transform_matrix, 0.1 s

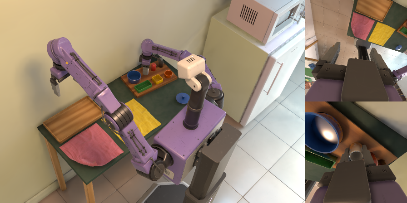R 621 -405 45, 0 0 -100, 50 -87 0, 39. L 519 276 543, 0 0 -100, 0 -100 0, 94. Base. Camera -324 854 1672, 36 -52 -78, -77 -63 7
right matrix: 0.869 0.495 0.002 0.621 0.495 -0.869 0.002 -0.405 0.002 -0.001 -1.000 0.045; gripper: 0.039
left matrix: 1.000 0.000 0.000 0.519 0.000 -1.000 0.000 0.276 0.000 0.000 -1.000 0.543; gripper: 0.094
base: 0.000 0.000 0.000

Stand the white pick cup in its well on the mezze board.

right matrix: 0.869 0.495 0.005 0.621 0.495 -0.869 -0.007 -0.404 0.001 0.008 -1.000 0.042; gripper: 0.052
left matrix: 1.000 -0.001 0.000 0.518 -0.001 -1.000 0.000 0.277 0.000 0.000 -1.000 0.543
